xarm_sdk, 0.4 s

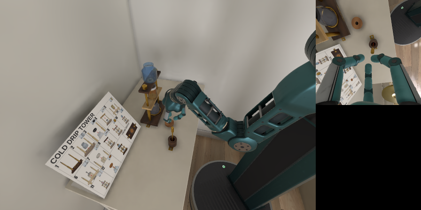R 336 -269 941, 5 -11 -99, -10 99 -11, 18, tips 0 -20 151, 14 8 150, -14 8 150. Base. Camera 495 161 1474, -16 -70 -70, -96 28 -7
arm.set_servo_cartesian([336.3, -268.7, 940.6, -173.6, 2.5, -173.7])
arm.set_gripper_position(105)
arm.move_thumb(0.0, -20.0, 150.9)
arm.move_index(13.9, 8.0, 150.1)
arm.move_middle(-14.0, 8.1, 150.0)
base.move(0.0, 0.0, 0.0)

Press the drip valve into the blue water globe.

arm.set_servo_cartesian([335.2, -259.7, 910.7, -180.2, 0.0, -173.4])
arm.set_gripper_position(158)
arm.move_thumb(0.0, -22.0, 151.9)
arm.move_index(18.9, 11.0, 152.1)
arm.move_middle(-19.0, 11.1, 152.0)
